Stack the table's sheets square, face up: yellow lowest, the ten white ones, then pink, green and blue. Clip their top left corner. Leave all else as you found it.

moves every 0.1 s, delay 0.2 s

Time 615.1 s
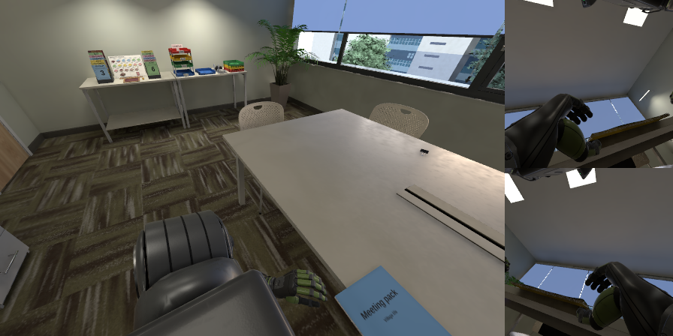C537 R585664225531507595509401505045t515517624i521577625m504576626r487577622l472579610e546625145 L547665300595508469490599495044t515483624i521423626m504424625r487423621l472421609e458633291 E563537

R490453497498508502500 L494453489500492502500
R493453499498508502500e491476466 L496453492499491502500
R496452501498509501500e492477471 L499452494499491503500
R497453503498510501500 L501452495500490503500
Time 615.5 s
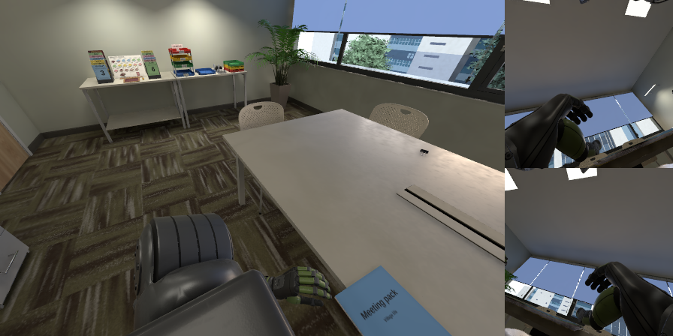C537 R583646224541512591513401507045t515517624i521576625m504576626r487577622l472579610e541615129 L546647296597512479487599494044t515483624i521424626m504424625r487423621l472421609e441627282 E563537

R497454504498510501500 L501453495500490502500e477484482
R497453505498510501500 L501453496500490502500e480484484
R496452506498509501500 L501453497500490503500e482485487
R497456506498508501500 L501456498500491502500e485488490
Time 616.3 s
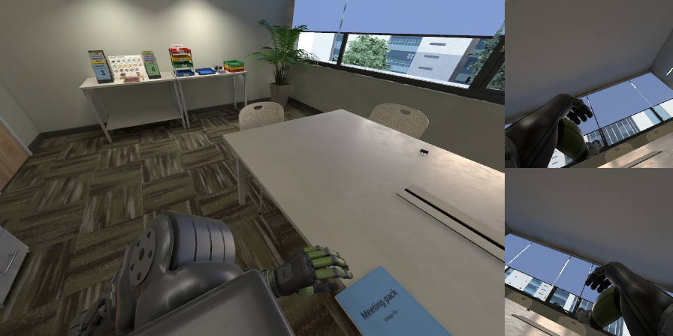C537 R581614226560520577519402510045t515517624i521576625m504576626r487577622l472579610e530605118 L547614294598519502481598490044t515483624i521424626m504424625r487423621l472421609e426616271 E563537

hold
hold
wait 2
L501500501
hold
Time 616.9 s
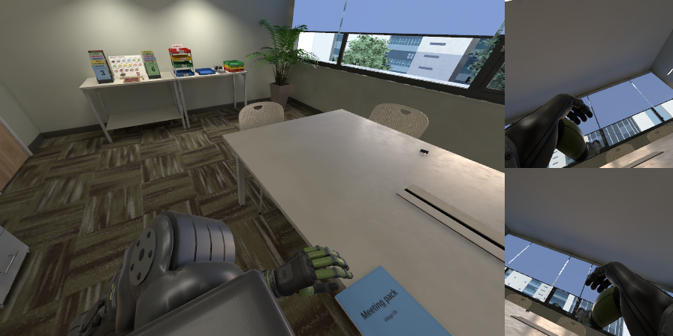C537 R581614226560519578519402509045t515517624i521576625m504576626r487577622l472579610e530605118 L547614294598519502481598491044t515483624i521424626m504424625r487423621l472421609e426617271 E563537

L501500501
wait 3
B500503500
B500507500
B499510500
B499513500
B499516500
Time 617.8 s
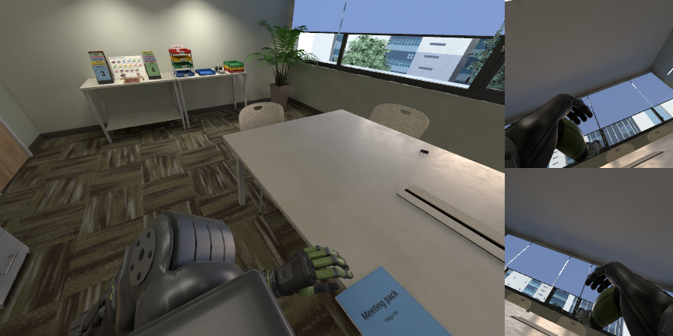C537 R580614226560519578519402509045t515517624i521576625m504576626r487577622l472579610e530605119 L546614294598519502481598491044t515483624i521424626m504424625r487423621l472421609e425617272 E563537

B499519500
B499523500
B499526500
B499529500
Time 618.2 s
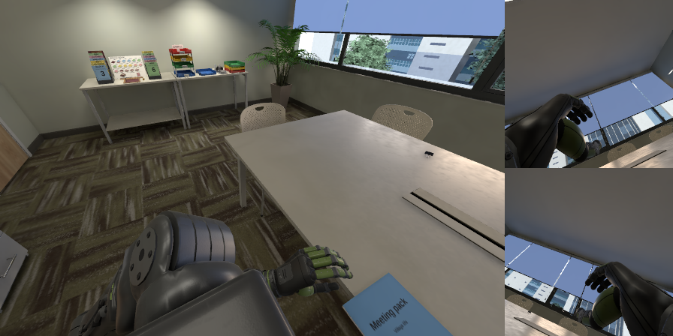C537 R580614226560519578519402509045t515517624i521576625m504576626r487577622l472579610e529605119 L546614294598519502481598491044t515483624i521424626m504424625r487423621l472421609e425617273 E563537

B499531500
B498535500
B498538500
L500500502 B498540501
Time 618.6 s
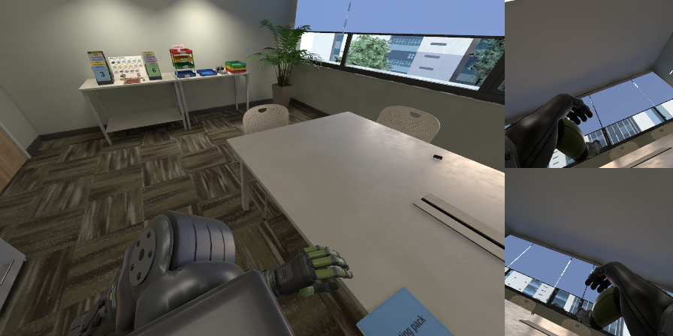C537 R581614226560519578519402509045t515517624i521576625m504576626r487577622l472579610e529605120 L546614294598519502481598491044t515483624i521424626m504424625r487423621l472421609e425617273 E563537

B498542501
B498545500
B498548500
B498551500
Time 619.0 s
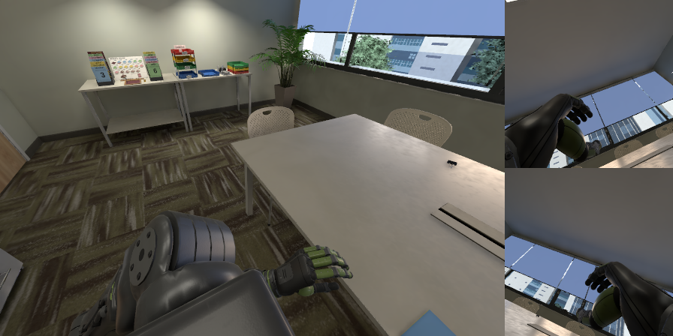C537 R581614226560519578519402509045t515517624i521576625m504576626r487577622l472579610e529605120 L547614294598519502481598491044t515483624i521424626m504424625r487423621l472421609e425617273 E563537

B498553500
B497556500
B497557500
B497559500
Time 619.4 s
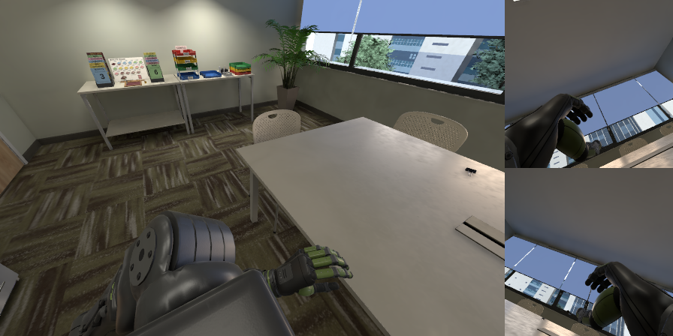C537 R580614226560519578519402509045t515517624i521576625m504576626r487577622l472579610e529605121 L547614294598519502481598491044t515483624i521424626m504424625r487423621l472421609e424617274 E563537

B497561501
B497562501
B497563500
B497566500
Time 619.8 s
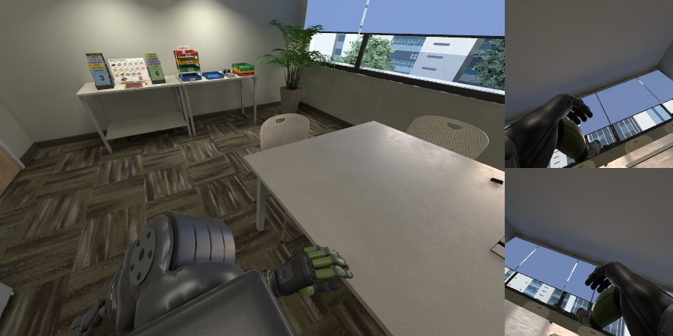C537 R581614226560519578519402509045t515517624i521576625m504576626r487577622l472579610e529605121 L547614294598519502481598491044t515483624i521424626m504424625r487423621l472421609e424617274 E563537

B497567500
B497568500
B497570500
B497570501
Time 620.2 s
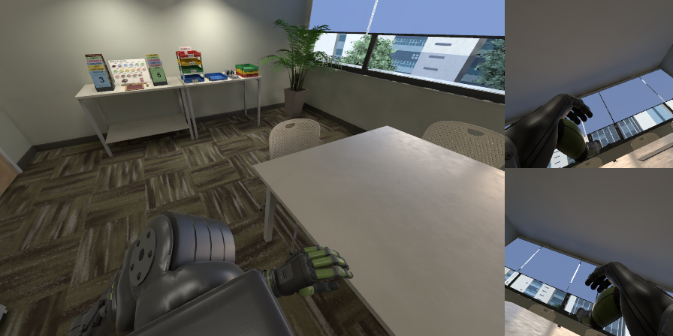C537 R581614226560519578519402509045t515517624i521576625m504576626r487577622l472579610e528605121 L547614294598519502481598491044t515483624i521424626m504424625r487423621l472421609e424617274 E563537

B497571501
B496571500
B496571500
B497572500
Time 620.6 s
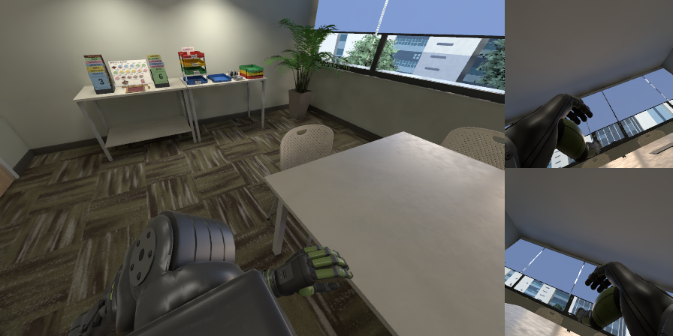C537 R581614226560519578519402509045t515517624i521576625m504576626r487577622l472579610e528605121 L547614294598519502481598491044t515483624i521424626m504424625r487423621l472421609e424617274 E563537

B497572500
B497572500
B496572501
B496572501
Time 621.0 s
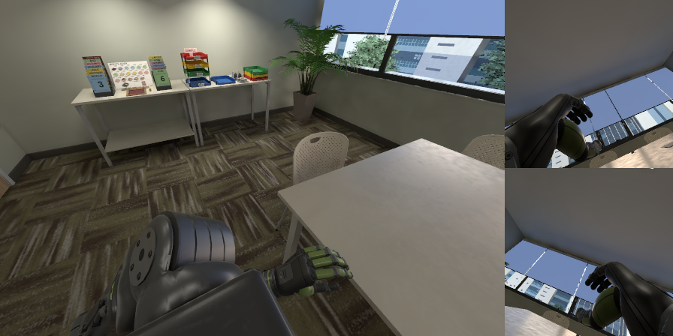C537 R581614226560519578519402509045t515517624i521576625m504576626r487577622l472579610e528605121 L547614294598519502481598491044t515483624i521424626m504424625r487423621l472421609e424617274 E563537

B497571500
B497571500
B497571500
B497570500
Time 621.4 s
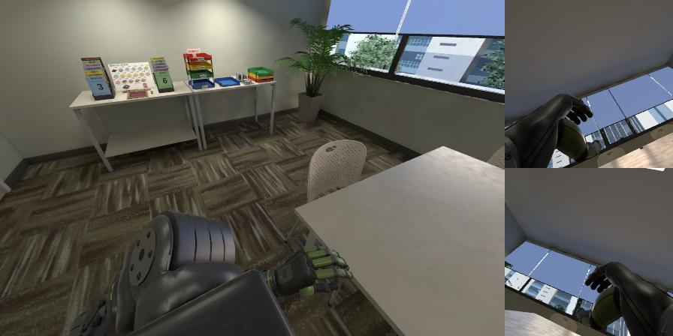C537 R581614226560519578518402509045t515517624i521576625m504576626r487577622l472579610e529605121 L547614294598519502481598491044t515483624i521424626m504424625r487423621l472421609e424617274 E563537

B497568500
B496567501
B497565501
B497565500
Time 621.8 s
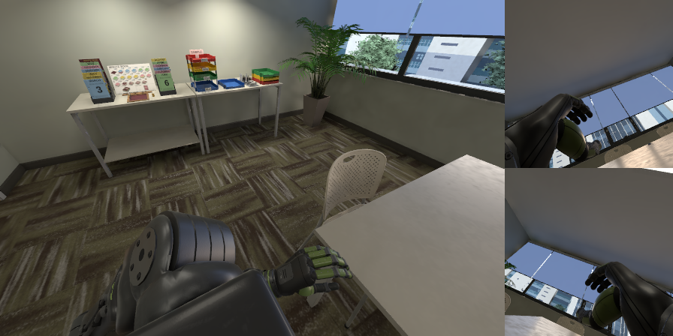C537 R581614226560519578519402509045t515517624i521576625m504576626r487577622l472579610e529605120 L547614294598519502481598490044t515483624i521424626m504424625r487423621l472421609e424617274 E563537

B497563500
B497561500
B497559500
B497558500
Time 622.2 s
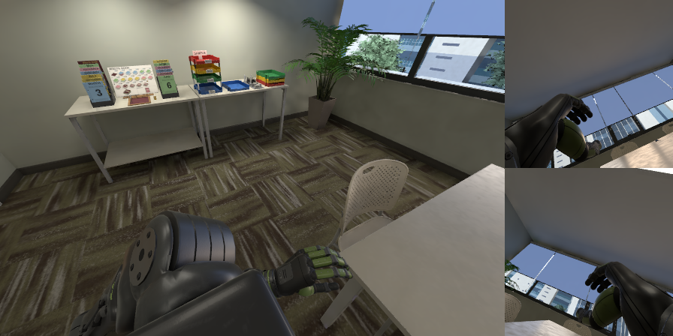C537 R581614226560519578519402509045t515517624i521576625m504576626r487577622l472579610e529605120 L547614294598519502481598490044t515483624i521424626m504424625r487423621l472421609e425617274 E563537

B498556501
B498553501
B497551500
B497548500
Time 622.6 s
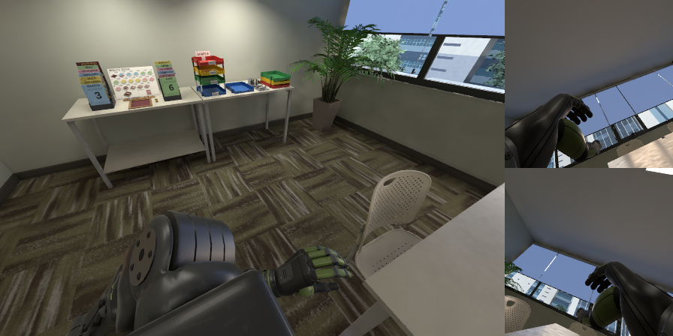C537 R581614226560519578518402509045t515517624i521576625m504576626r487577622l472579610e529605120 L547614294598519502482598491044t515483624i521424626m504424625r487423621l472421609e425617273 E563537

B498546500
B498543500
B498540500
B499537500
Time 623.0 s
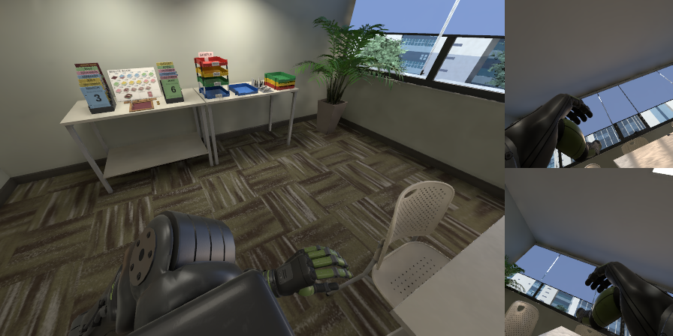C537 R581614226560519578518402509045t515517624i521576625m504576626r487577622l472579610e529605120 L547614294598519502482598491044t515483624i521424626m504424625r487423621l472421609e425617273 E563537

B499535500
B498532500
B498529500
B499526500
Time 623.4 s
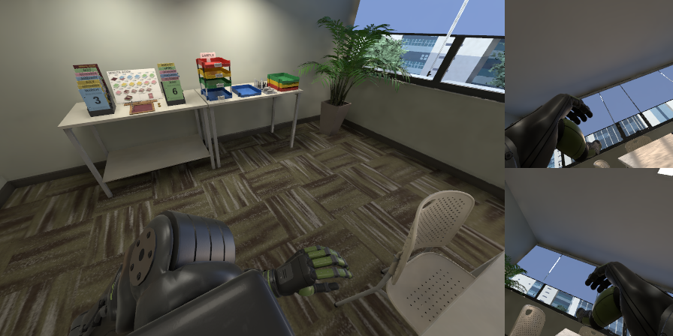C537 R581614226560519578519402509045t515517624i521576625m504576626r487577622l472579610e529605119 L547614294598519502481598490044t515483624i521424626m504424625r487423621l472421609e425617272 E563537

B499523501
B499519501
B499516500
B500513500
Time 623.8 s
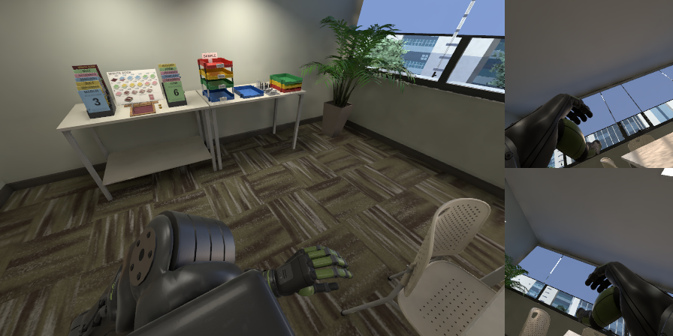C537 R581614226560519578519402509045t515517624i521576625m504576626r487577622l472579610e530605118 L547614294598519502481598490044t515483624i521424626m504424625r487423621l472421609e426617271 E563537

B500510500
B500506500
B500503500
B501502500
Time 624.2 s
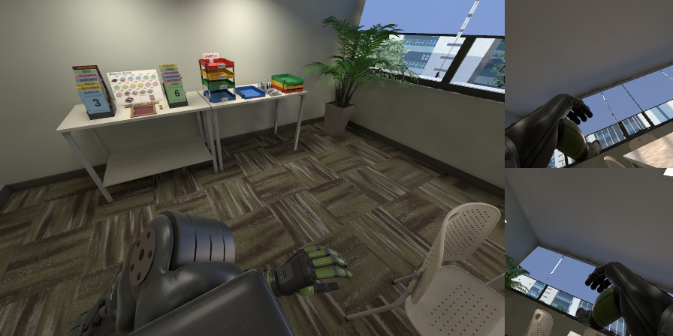C537 R581614226560519578519402509045t515517624i521576625m504576626r487577622l472579610e530605117 L547614294598519502481598490044t515483624i521424626m504424625r487423621l472421609e426617271 E563537

B503506500
B505512500
B509518500
B512524500
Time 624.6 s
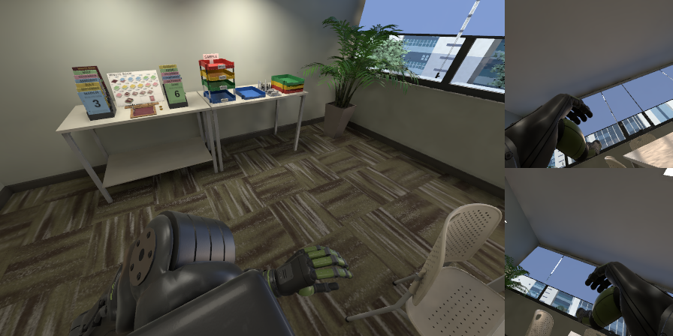C537 R581614227560519578519402509045t515517624i521576625m504576626r487577622l472579610e530605120 L547614294598519502481598491044t515483624i521424626m504424625r487423621l472421609e426617273 E563537

B515530500
B517535500
B520540500
B522544500
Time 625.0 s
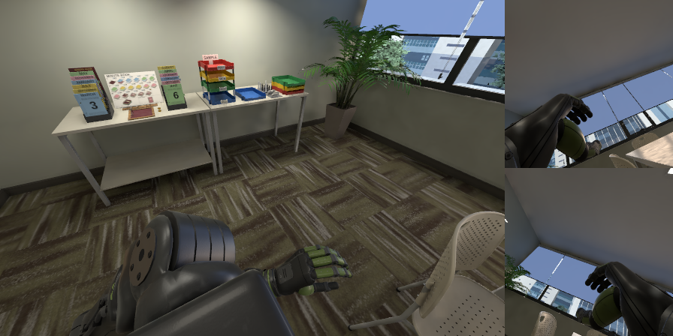C537 R581614227560519578519402509045t515517624i521576625m504576626r487577622l472579610e530605121 L547614294598519502481598491044t515483624i521424626m504424625r487423621l472421609e426617274 E563537

B524548500
B526552500
B527555500
B528558500
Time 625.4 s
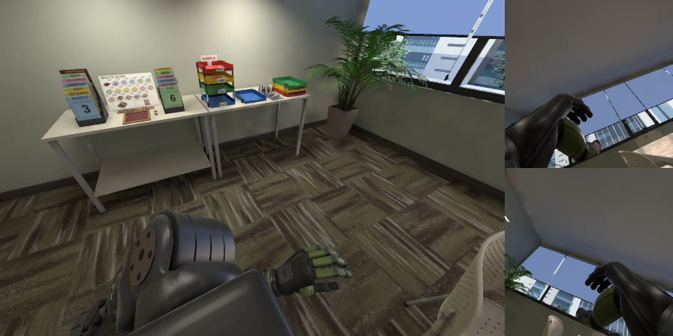C537 R581614227560519578519402509045t515517624i521576625m504576626r487577622l472579610e530605122 L547614294598519502481598491044t515483624i521424626m504424625r487423621l472421609e426617275 E563537

B530560500
B531562500
B532563500
B532563500
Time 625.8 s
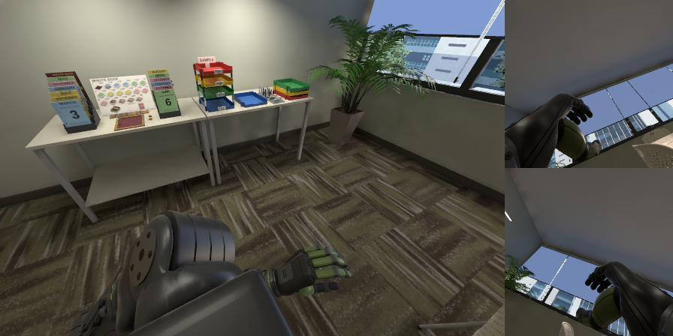C537 R581614226560519578519402509045t515517624i521576625m504576626r487577622l472579610e531605122 L547614294598519502481598491044t515483624i521424626m504424625r487423621l472421609e426617275 E563537

B532564500
B531564500
B531562500
B530560500
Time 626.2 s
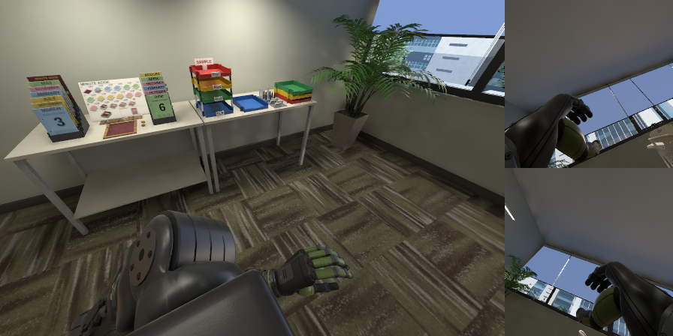C537 R581614226560519578519402509045t515517624i521576625m504576626r487577622l472579610e530605122 L547614294598519502481598491044t515483624i521424626m504424625r487423621l472421609e426617275 E563537

B529558500
B527556500
B526552500
B524548500
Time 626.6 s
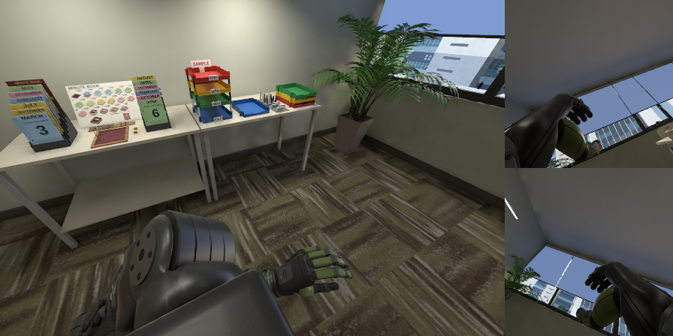C537 R581614226560519578519402509045t515517624i521576625m504576626r487577622l472579610e530605121 L547614294598519502481598490044t515483624i521424626m504424625r487423621l472421609e426617274 E563537

B522545500
B520540500
B517534500
B515530500
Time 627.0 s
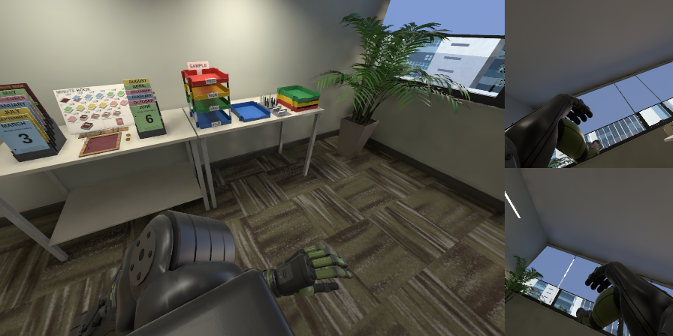C537 R580614226560519578519402510045t515517624i521576625m504576626r487577622l472579610e530605119 L546614294598519502481598490044t515483624i521424626m504424625r487423621l472421609e426617273 E563537

B512524500
B509518500
B506512500
B503506500
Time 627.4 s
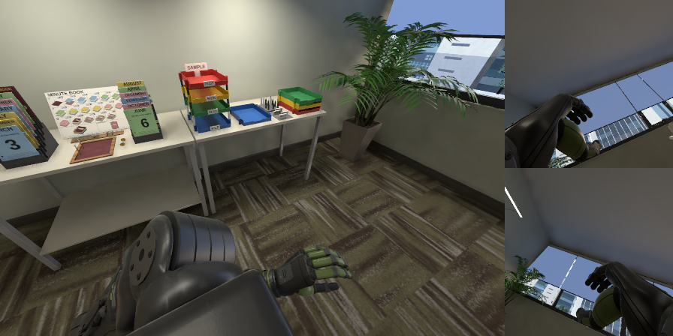C537 R581614226560519578519402510045t515517624i521576625m504576626r487577622l472579610e530605118 L547614293598519502481598490044t515483624i521424626m504424625r487423621l472421609e426617271 E563537

B502502500
B504500500
B508500500
B513501499
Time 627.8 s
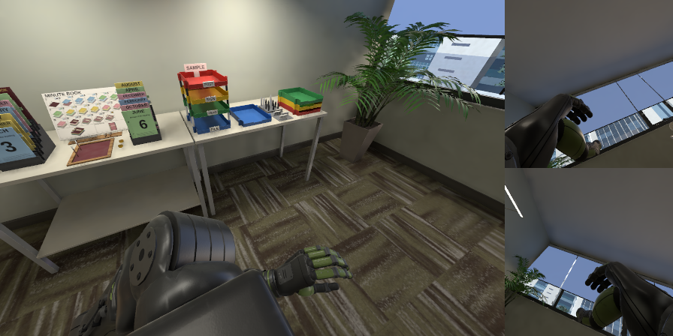C537 R581614226560519578518402509045t515517624i521576625m504576626r487577622l472579610e531605118 L547614294598519502482598491044t515483624i521424626m504424625r487423621l472421609e427617271 E563537

B518501499
B522501500
B526501500
B530502500
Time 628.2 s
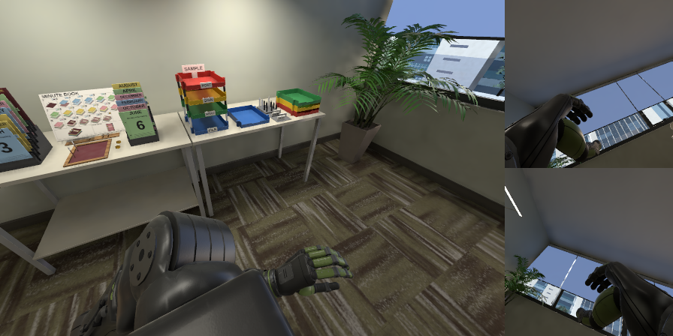C537 R581614226560519578519402509045t515517624i521576625m504576626r487577622l472579610e532605119 L547614294598519502481598490044t515483624i521424626m504424625r487423621l472421609e428617272 E563537

B534502499
B537502499
B541502499
B545502500
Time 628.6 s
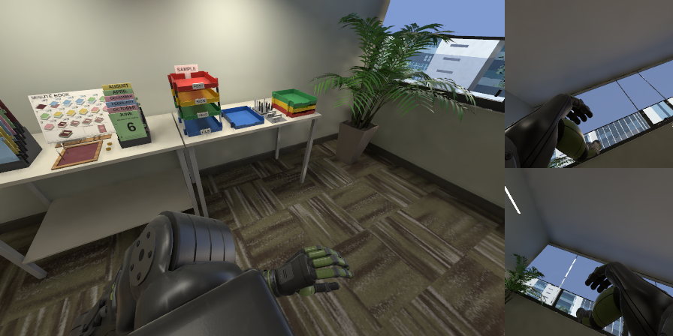C537 R581614226560519578519402509045t515517624i521576625m504576626r487577622l472579610e533605119 L547614294598519502481598491044t515483624i521424626m504424625r487423621l472421609e429617272 E563537

B549502500
B552502499
B554502499
B557502499
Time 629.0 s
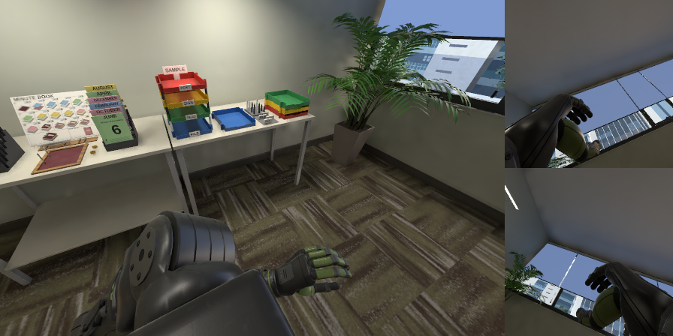C537 R581614226560519578519402509045t515517624i521576625m504576626r487577622l472579610e533605119 L547614294598519502481598491044t515483624i521424626m504424625r487423621l472421609e429617273 E563537

B560503499
B563503499
B566503499
B567503499
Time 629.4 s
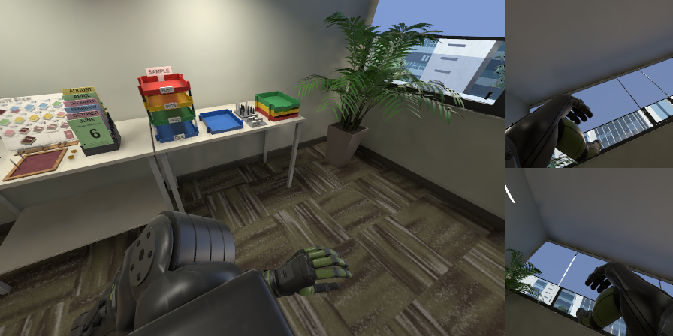C537 R581614226560519578519402509045t515517624i521576625m504576626r487577622l472579610e534605120 L547614294598519502481598491044t515483624i521424626m504424625r487423621l472421609e430617273 E563537

B569503499
B571503499
B571503499
B572503499
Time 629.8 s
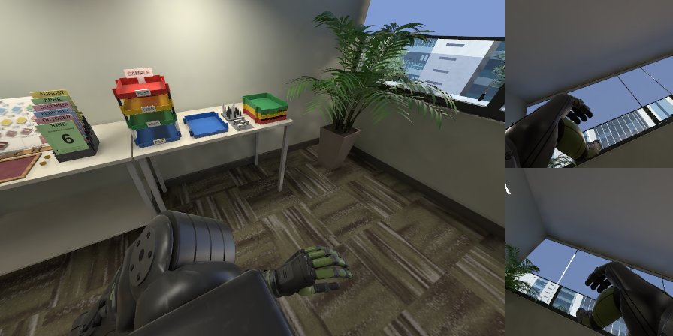C537 R581614226560519578519402509045t515517624i521576625m504576626r487577622l472579610e534605120 L547614294598519502481598491044t515483624i521424626m504424625r487423621l472421609e430617273 E563537

B573503498
B574503498
B575503499
B574504499
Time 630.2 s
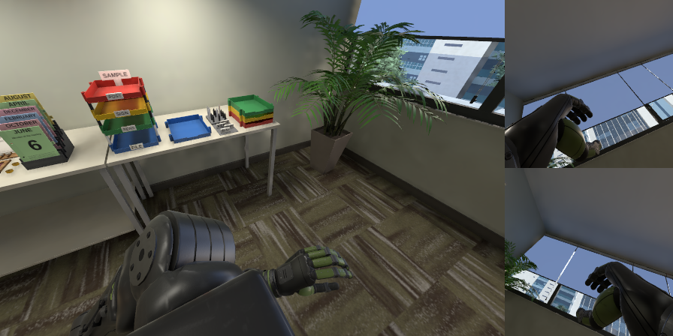C537 R581614226560519578519402509045t515517624i521576625m504576626r487577622l472579610e534605120 L547614294598519502481598491044t515483624i521424626m504424625r487423621l472421609e430617273 E563537

B574504499
B573503499
B572503499
B571503499
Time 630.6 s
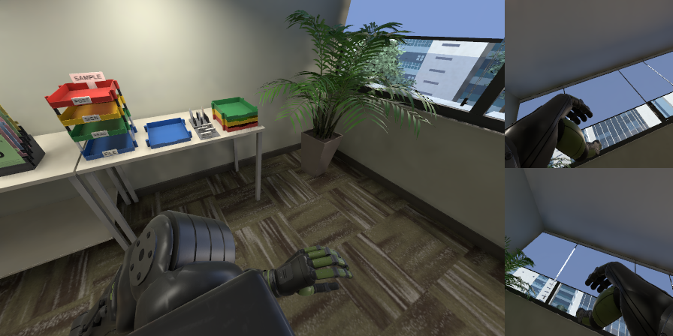C537 R581614226560519578519402509045t515517624i521576625m504576626r487577622l472579610e534605119 L547614294598519502481598491044t515483624i521424626m504424625r487423621l472421609e430617273 E563537

B570503499
B568503499
B567503499
B564503499
